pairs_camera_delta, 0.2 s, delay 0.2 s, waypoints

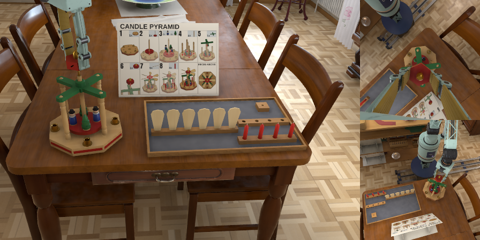R -319 -194 1117, -3 82 57, -70 -42 58, 65. Base. Camera 1544, 4 -82 -57

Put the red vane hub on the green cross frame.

position x=-2 y=+4 z=+4 rotation rx=-0.1 ry=-0.8 rz=+0.4 grip=-11 | base forward=+0 left=-1 turn_left=+0.0
